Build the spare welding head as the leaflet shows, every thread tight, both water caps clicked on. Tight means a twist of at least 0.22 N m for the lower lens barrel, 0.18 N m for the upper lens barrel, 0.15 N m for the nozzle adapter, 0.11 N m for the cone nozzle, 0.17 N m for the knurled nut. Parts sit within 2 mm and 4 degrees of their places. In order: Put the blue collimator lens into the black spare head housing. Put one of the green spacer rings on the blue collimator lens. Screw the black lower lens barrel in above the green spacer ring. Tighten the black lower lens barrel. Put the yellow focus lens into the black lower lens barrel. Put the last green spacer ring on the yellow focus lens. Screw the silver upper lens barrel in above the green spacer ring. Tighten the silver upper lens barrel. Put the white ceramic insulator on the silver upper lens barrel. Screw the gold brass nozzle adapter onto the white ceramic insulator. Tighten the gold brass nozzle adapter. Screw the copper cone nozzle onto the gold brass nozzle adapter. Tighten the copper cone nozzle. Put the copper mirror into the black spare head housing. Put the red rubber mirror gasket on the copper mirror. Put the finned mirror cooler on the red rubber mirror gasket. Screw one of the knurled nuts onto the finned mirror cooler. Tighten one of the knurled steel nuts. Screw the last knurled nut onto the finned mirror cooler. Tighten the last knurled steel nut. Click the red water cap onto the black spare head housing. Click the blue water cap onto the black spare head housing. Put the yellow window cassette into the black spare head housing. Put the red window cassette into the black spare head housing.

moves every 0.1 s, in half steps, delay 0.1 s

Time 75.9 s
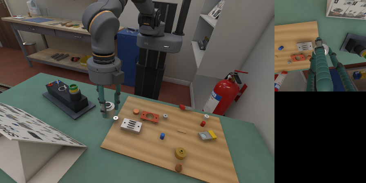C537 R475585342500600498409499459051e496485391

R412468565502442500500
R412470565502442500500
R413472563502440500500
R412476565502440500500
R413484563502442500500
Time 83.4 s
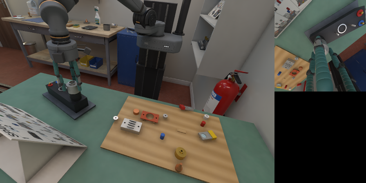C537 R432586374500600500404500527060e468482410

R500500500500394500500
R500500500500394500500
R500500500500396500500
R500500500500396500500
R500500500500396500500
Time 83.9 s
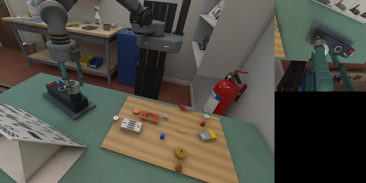C537 R432586374500600500424500435060e466482411

R500500500500402500486
R500500500500438500500
R500500500500484500500
R500500500500540500500
R500500500500584500500
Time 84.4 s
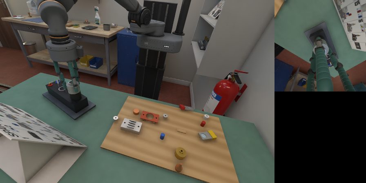C537 R431586374500600500467500406051e464482412

R500500500500604500500e512502490
R500500500500606500500
R500500500500604500500
R500500500500604500500
R500500500500604500500
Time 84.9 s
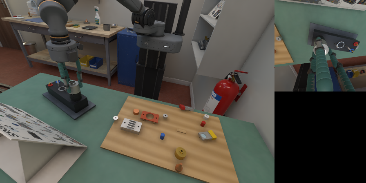C537 R431586374500600500404500472050e467482410

R500500500500606500500
R500500500500604500500
R500500500500604500500
R500500500500604500500
R500500500500606500500
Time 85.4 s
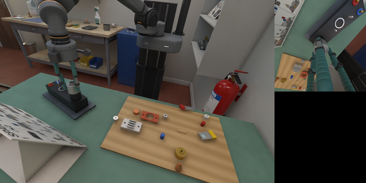C537 R431586374500600500424500565050e469483409

R500500500500604500500
R500500500500606500500
R500500500500604500500
R500500500500604500500
R500500500500606500500
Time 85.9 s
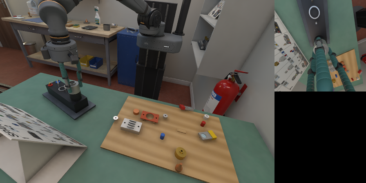C537 R431586374500600500512500599050e471485408

R500500500500606500500
R500500500500604500500
R500500500500604500500
R500500500500606500500
R500500500500606500500
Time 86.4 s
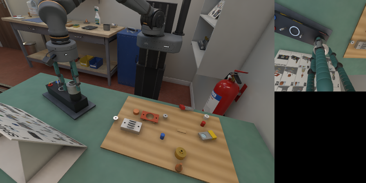C537 R431586374500600500589500545050e472487408

R500500500500606500500
R500498500500604500500
R500498500500604500500
R500498500500598500500
R500498500500562500500
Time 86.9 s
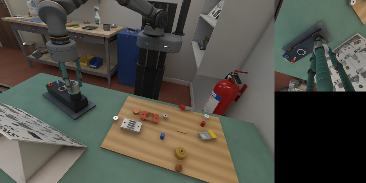C537 R431586374500600500587500451050e474490407

R500498500500524500500
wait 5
R500496500
hold
hold
R500496500500500500510
R500496500500492500500
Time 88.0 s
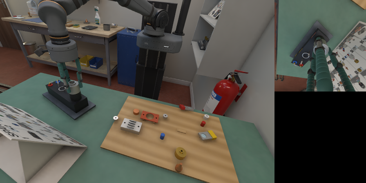C537 R431586374500600500576500435050e475491407

R500498500500456500500
R502502500500418500500
R500502500500398500500
R500500502500394500500
R500500502500396500500
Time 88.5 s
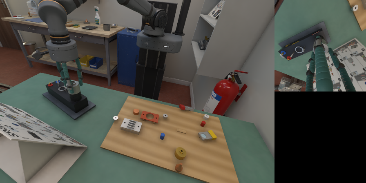C537 R432586374500600500598500481061e474489407

R500500500500394500500
R500500500500396500500
R500500500500396500500
R500500500500396500500
R500500500500396500500
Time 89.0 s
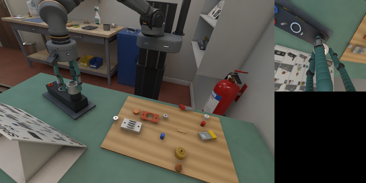C537 R431586374499600500569500572061e472486408

R500500500500396500500
R500500500500396498500
R500500500500396498500
R500500500500396500500
R500500500500396500500
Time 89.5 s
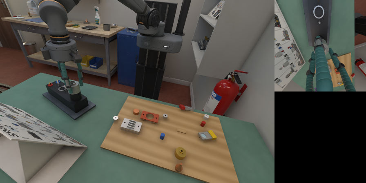C537 R431586374500600500479500598061e470484409

R500498500500396500500
R500500500500394500500
R500500500500394500500
R500500500500396498500
R500500500500396498500
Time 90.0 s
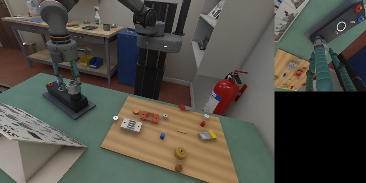C537 R431586374499600500407499536061e468482410

R500500500500396500500
R500500500500394500500
R500500500500394500500
R500500500500396500500
R500500500500396500500
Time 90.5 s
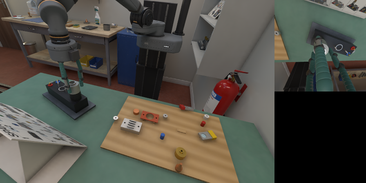C537 R431586374500600500418500442061e466482411

R500500500500404500485
R500500500500440500500
R500500500500484500500
R500500500500540500500
R500500500500584500500
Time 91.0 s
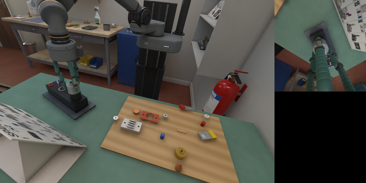C537 R431586374500600500471500404052e465481412

R500500500500602500500e512502490
R500500500500604500500
R500500500500606500500
R500500500500606500500
R500500500500606500500
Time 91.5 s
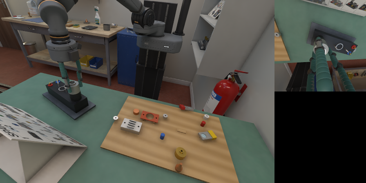C537 R431586374500600500407500463051e467482410

R500500500498604500500
R500500500498604500500
R500500500500604500500
R500500500500606500500
R500500500498606500500
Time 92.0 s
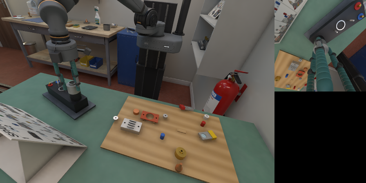C537 R431586374500600500418500557051e469483409

R500500500500606500500
R500500500500604500500
R500500500498604500500
R500500500500604500500
R500500500500604500500
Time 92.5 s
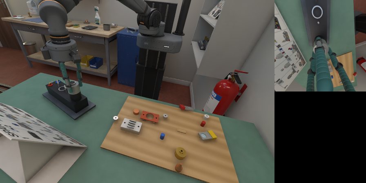C537 R431586374500600500503500600051e471485408

R500498500500604500500
R500498500500606500500
R500498500500606500500
R500498500500606500500
R500498500500604500500
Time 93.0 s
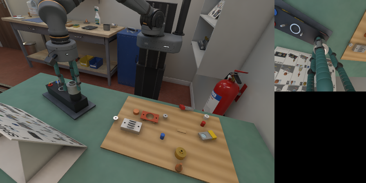C537 R431586374500600500585500553051e472487408

R500498500500604500500
R500498500500604500500
R500498500500604500500
R500498500500598500500
R500498500500562500500
